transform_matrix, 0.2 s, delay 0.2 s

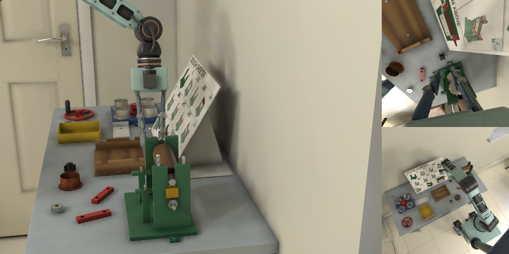R 599 -7 142, -2 -25 -97, 99 -12 2, 32. Base. Camera 477 -1395 658, 15 93 -33, 99 -16 -1
matrix: 0.120 0.993 -0.015 0.599 0.961 -0.120 -0.247 -0.007 -0.247 0.015 -0.969 0.142; gripper: 0.032
base: 0.000 0.000 0.000

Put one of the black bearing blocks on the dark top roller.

matrix: 0.127 0.992 -0.026 0.598 0.958 -0.129 -0.257 0.005 -0.258 0.008 -0.966 0.082
